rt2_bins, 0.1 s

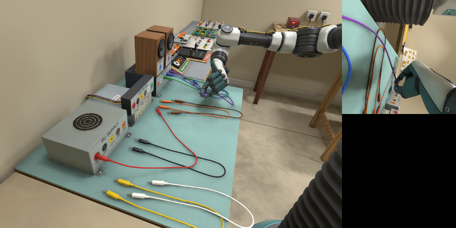R 450 -422 78, 73 39 -56, -42 90 8, 1, tips 13 35 124, 16 57 126, 7 45 64, -11 43 57, -22 42 52. Base. Camera 677 229 464, -13 -80 -59, -99 11 6

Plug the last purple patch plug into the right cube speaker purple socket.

0 121 113 131 128 128 127 255 128 128 128 128 128 128 128 128 128 128 128 128 128 128 128 128 128 128
